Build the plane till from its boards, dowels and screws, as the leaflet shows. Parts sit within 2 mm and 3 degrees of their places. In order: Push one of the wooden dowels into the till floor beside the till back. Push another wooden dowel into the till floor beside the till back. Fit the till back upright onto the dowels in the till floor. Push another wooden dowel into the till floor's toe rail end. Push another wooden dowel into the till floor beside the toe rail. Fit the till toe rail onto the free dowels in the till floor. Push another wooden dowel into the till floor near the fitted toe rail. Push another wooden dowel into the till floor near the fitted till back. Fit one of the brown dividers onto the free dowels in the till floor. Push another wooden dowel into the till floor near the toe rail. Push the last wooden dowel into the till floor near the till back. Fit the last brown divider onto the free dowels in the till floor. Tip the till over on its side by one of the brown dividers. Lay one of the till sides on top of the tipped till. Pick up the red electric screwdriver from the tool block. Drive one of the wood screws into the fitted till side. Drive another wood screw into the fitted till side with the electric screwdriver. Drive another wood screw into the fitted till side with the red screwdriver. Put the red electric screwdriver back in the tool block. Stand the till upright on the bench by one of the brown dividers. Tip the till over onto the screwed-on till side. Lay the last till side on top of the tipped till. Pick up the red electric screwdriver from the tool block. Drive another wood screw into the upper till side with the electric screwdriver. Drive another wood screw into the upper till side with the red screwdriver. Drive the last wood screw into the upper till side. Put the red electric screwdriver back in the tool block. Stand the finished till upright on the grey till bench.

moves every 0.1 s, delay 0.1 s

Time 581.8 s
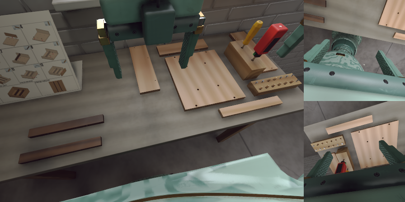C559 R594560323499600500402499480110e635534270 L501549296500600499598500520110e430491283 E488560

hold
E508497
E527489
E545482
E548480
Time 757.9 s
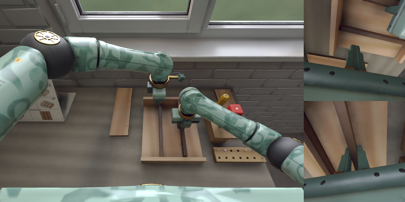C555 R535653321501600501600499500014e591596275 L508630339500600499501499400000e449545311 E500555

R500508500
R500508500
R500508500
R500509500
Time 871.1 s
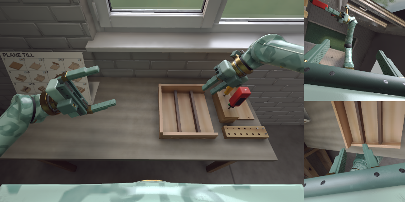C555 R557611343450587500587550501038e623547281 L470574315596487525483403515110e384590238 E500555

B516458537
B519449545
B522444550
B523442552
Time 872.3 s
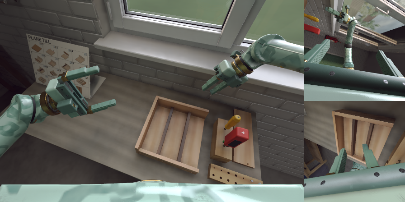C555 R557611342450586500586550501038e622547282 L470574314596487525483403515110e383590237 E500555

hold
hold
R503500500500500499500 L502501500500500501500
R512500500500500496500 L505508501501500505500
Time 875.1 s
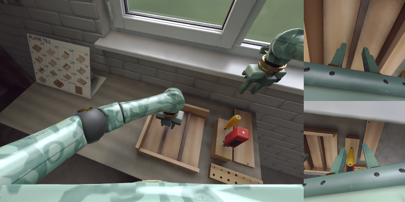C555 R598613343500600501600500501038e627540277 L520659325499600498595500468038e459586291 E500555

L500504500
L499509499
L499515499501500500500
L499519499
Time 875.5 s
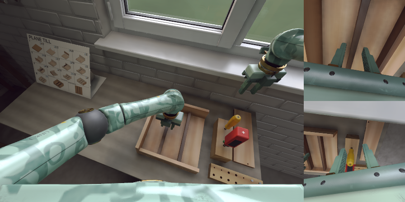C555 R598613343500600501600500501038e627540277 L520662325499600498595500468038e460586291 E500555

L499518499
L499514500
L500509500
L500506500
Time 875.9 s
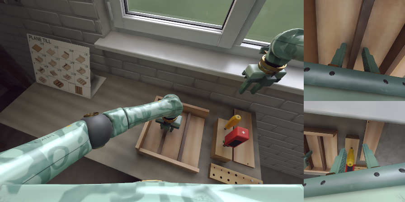C555 R598613343500600501600500501038e627540277 L520669324499600498595500468038e463588288 E500555

hold
hold
hold
L500500500500500499462
hold
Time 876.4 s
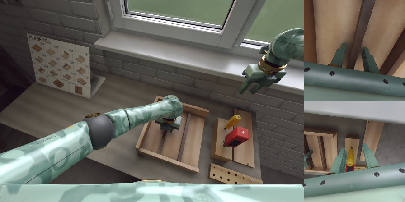C555 R598613343500600501600500501038e627540277 L520670324500600498595500468038e464588288 E500555

hold
hold
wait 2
L500497499499500498500
L499495499499500496500
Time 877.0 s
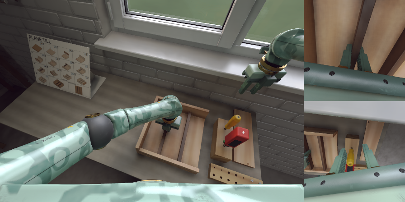C555 R598613343500600501600500501038e627540277 L520670324500600498595499468014e464588288 E500555

L499490499497500492500
L499485500495500487500
L500481500494499483500
L500478500493499481500
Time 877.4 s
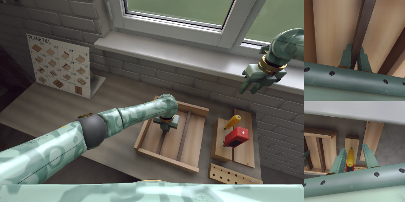C555 R598613342500600501600500501038e627540277 L519668324508600496594491468014e457589288 E500555

L500472500493499479500
L500471500493498479500
L499473500493497479500
L498476500494495478500
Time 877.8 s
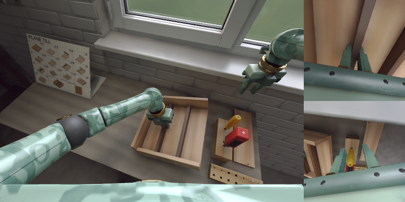C555 R598613342500600501600500501038e627540277 L518659324538591486587459473014e441593288 E500555

L498479499494493478500
L498481498494492479500
L497484498495491479500
L496485499496490479500
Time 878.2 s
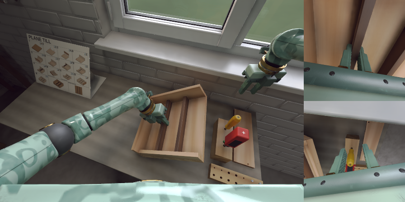C555 R598613342500600501600500501038e627540277 L518653324562577484575436483014e433596283 E500555

L495487499496490479500
L496488499497491479500
L494491500498491479500
L494492501498491479500
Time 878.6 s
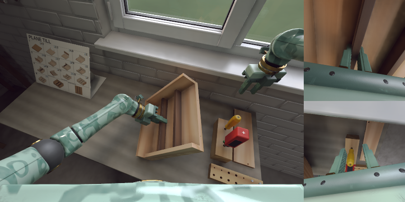C555 R598613342500600501600500501038e627540277 L516649324583555492555416495014e427602273 E500555

L492493502499490479500
L492493503500491479500
L490495504500493479500
L489497506500495479500
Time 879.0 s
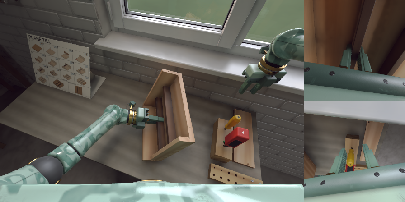C555 R598613342500600501600500501038e627540277 L513647326596528505528404501014e428607263 E500555

L490499506500497482500
L492501505501498486500
L496503503501499492500
L499503500501500496500
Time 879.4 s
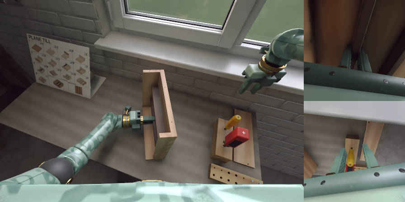C555 R598613342500600501600500501038e627540277 L508648328599502510502400501014e435608264 E500555

L501502498500500498500
L502504498
hold
hold
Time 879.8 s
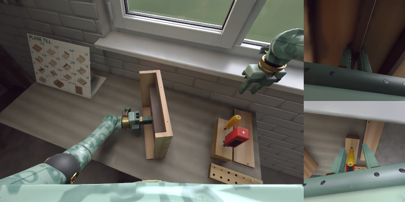C555 R598613343500600501600500501038e627540278 L508650329599498512498400500014e438607267 E500555

hold
hold
R501489500500501500540 L502502498
R502477499500502500540 L501501498
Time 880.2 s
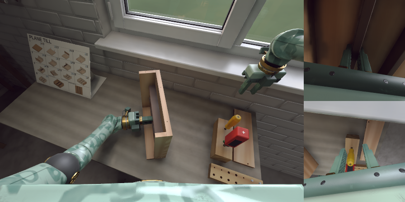C555 R598613343500600501600500501038e627540278 L508649329599498512498400500014e438607267 E500555

R504465496500503501540 L501499498500500500500
R508460491500505501523 L499499498500500500524
R514477483500508501500 L495499498
R520502477500509502500 L488501496500500500500
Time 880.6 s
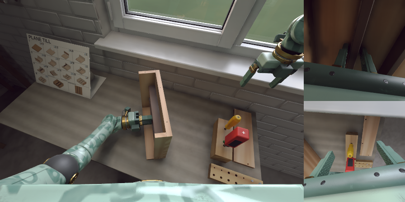C555 R601599340499600502600501494100e630536273 L507649329599498512498400500038e438607266 E500555

R523529475500509502500 L477501495
R523545474500508501500 L469501495
R520551475500507501500 L471501496500500500500
R518549478500506501500 L479500497e492502494
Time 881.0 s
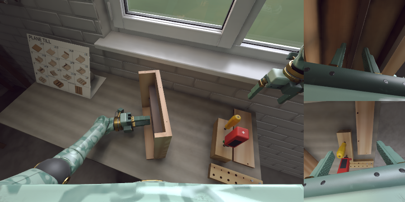C555 R610613330497600502598503482100e635539263 L497649328599498512498400500038e432608263 E500555

R515546483500506501500 L489500498e499502496
R513545486500505501500
R509542489500504501500e498507504
R507542492500504500500 L500500500
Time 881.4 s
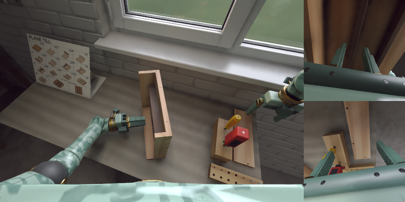C555 R616635322495600501596505474100e635544259 L493649327599498512498400500038e430608262 E500555

R504542495501504500500
R503543495500503500500
R502541497500502500500
R501538498501502500500
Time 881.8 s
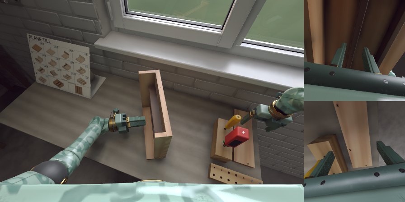C555 R618651320495600501595505470100e633549263 L493649327599498512497400500038e430608262 E500555

R500529499
R500519499500501500500
R500509500
hold
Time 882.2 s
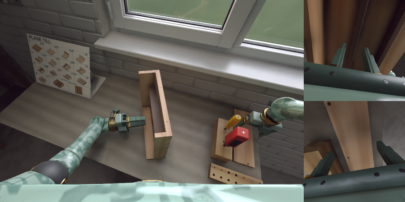C555 R618662320495600501595505468100e630556267 L493649327599498512498400500038e430608262 E500555

hold
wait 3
L499500500
hold
hold
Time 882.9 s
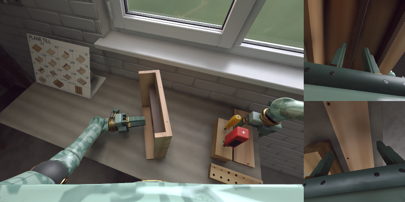C555 R618662320495600502595505468100e630556268 L493649327599497512497400500038e430608262 E500555

hold
R500504500501500500500
R500508500
R499515499
R499520499
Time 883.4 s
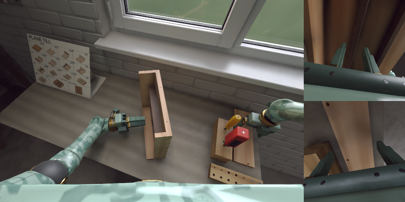C555 R618665320495600502595506468100e629557268 L493649327599497512497400500038e430608262 E500555

R500521500
R500518500
R500512500
R500507500
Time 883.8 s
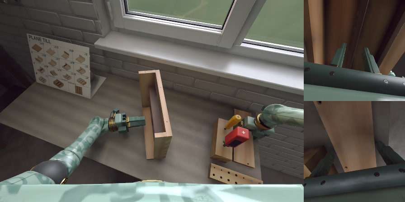C555 R618673320495600502595506468100e626563271 L493649327599498512497400500038e430608262 E500555

hold
R500501500
hold
hold
R500499499500500500460
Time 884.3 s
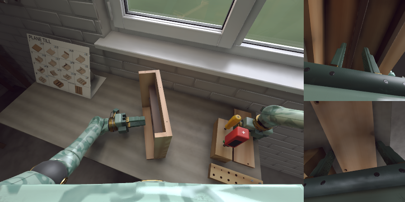C555 R618675320495600502595506468100e625564271 L493649327599497512497400500038e430608262 E500555

R500499499500500500460
R500500500500500500460
R500500500500500500490
R500499500500500500490
R500499500500500500490
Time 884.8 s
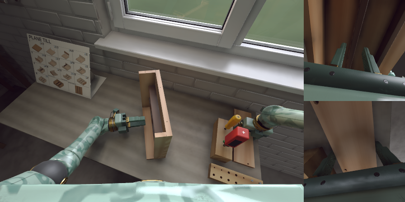C555 R618675320495600502595506468090e625564271 L493649327599497512497400500038e430608262 E500555

hold
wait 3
R499496500
R499491500
R500482500e507485498
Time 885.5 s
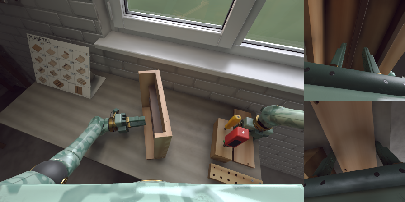C555 R618674320495600502595506468090e625564271 L493649327599497512497400500038e430608262 E500555

R500474499
R503465496
R506459491500500500500
R510454485
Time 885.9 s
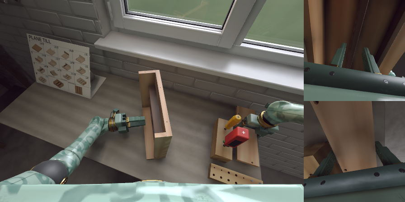C555 R619662319495600502595505468090e631554265 L493649327599497512497400500038e430608262 E500555

R512451481
R510446479
R505442479
R496440480
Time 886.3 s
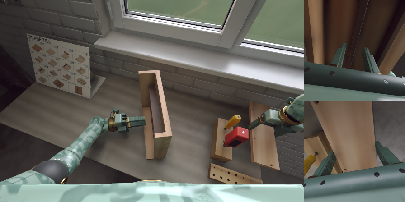C555 R623644313495600503595505468090e637545253 L493649327599497512497400500038e430608262 E500555

R488439482
R478440486
R470444490500501500500
R462448494499504500500
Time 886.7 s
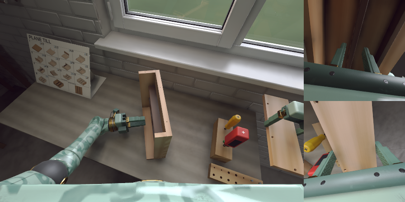C555 R619619305495600503594505467090e640538238 L493649327599497512497400500038e430608262 E500555

R458451496499508501500
R457457498499514501500
R457463500499520500500
R457467502498525500500
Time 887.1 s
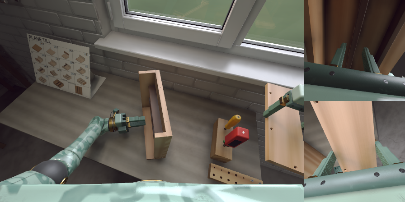C555 R602599303496600503589506456090e640536238 L493649327599497512497400500038e430608262 E500555

R457469503498528500500
R456470503498529500500e493493539 Le499500500
R455471503499529501500e490487542
R455470503499530500500
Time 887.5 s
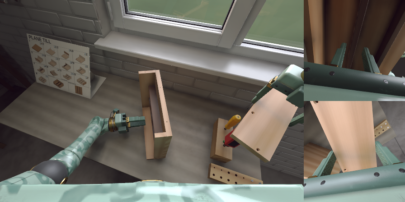C555 R584586304497600503565504424090e638535251 L493649327599497512497400500038e430608262 E500555

R455472503498530500500
R456473504499529500500
R456475504499529501500
R456476504499529501500
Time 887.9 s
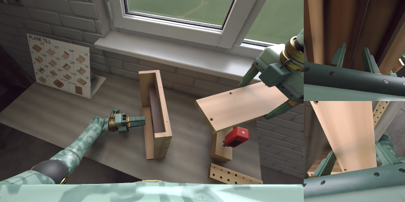C555 R566574305498600503526503404090e631527270 L493650327599497512497400500038e430608262 E500555

R457479505499530500500
R458482507500530500500
R458485508500529500500
R459489508500529500500
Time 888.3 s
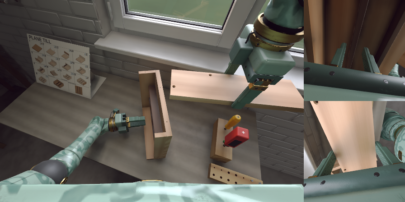C555 R547565307499600502483502402090e618515285 L493650327599497512497400500038e430608262 E500555

R460493509500529500500
R460498511500530501500
R461504513500530501500
R462510515500529500500
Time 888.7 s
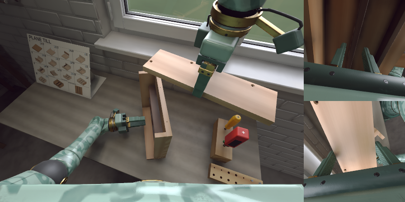C555 R530563311501600502443502418090e601505294 L493650327599497512497400500038e430608262 E500555

R463515517500529500500
R464523519500530501500
R465530521501530501500
R467536522501528500500
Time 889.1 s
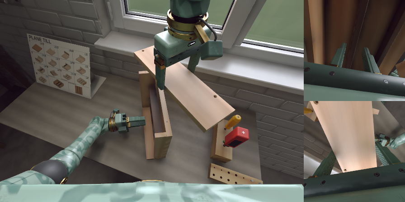C555 R514569318502600501413502450090e584502301 L493650327599497512497400500038e430608262 E500555

R471540521501525500500
R479543516501519500500
R488542510501511501500
R495537505500505501500
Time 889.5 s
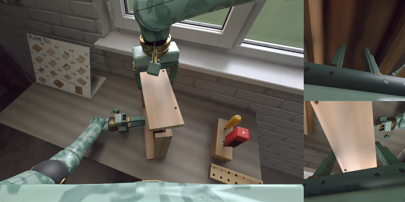C555 R502586326503600501401503484090e568509307 L493650327599497512497400500038e430608262 E500555

R499529501
R500519500
R500510499
R501504499
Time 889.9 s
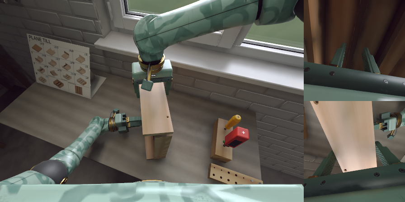C555 R501599328502600501401502489090e565517310 L493650327599498512497400500038e430608262 E500555

hold
hold
hold
R500500500
R500501500
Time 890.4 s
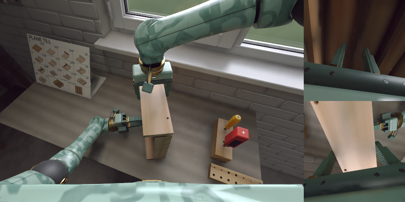C555 R501600327502600501401502489090e566518310 L493650327599497512497400500038e430608262 E500555

R500503500500500499500
R500504500
R500505500500500499500
R500504500
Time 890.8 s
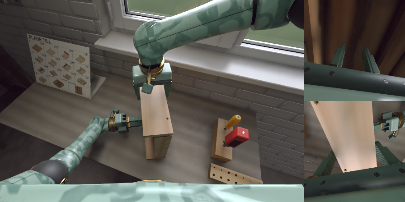C555 R501602328503600501401503489090e565519310 L493650327599497512497400500038e430608262 E500555

R500503499
hold
hold
R500500499
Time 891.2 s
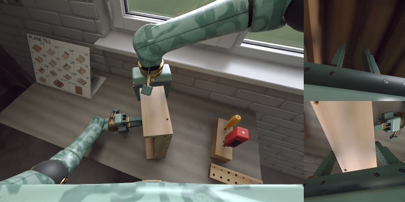C555 R501603328504600501401504489090e564519311 L493650327599497512497400500038e430608262 E500555

R500499499
hold
R500499498
R499500498
